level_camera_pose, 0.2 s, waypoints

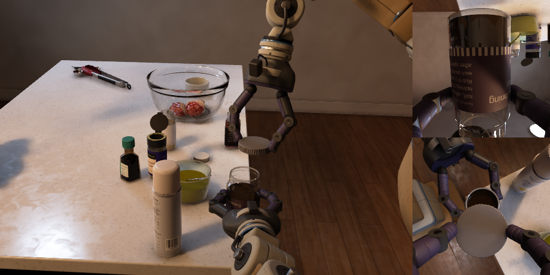R 95 356 741, -19 93 -31, -85 1 53, 53, tips 0 -34 145, 0 35 146. L 75 452 706, -3 15 99, -100 0 -3, 54, tips 0 36 146, 0 -35 146. Camera 581, 1 43 90, 100 -1 0
R524589435481593469415501553053t500500500i500500500 L519613426497515599400500497054t500500500i500500500

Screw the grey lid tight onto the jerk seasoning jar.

R522593432477590464415500553038t500534487i500449476 L519613426497514599400500497039t500465487i500551476
